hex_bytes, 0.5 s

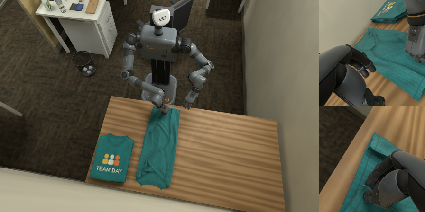R 23 1531 653, -27 96 9, 91 28 -29, 6, tips 17 35 124, 25 59 125, 6 56 125, -13 54 121. L 218 1358 642, -6 99 -8, 53 10 84, 51, tips 17 -13 123, 27 -80 124, 6 -81 124, -16 -81 121. Base. Camera 1557, 0 91 41, 100 0 0

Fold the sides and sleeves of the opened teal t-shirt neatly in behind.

80D7EB8307A48037FFFFF7FF8528067EC7937FC8007B08088057C5805800800800800800800782800800800800800800800800800800800800800800800
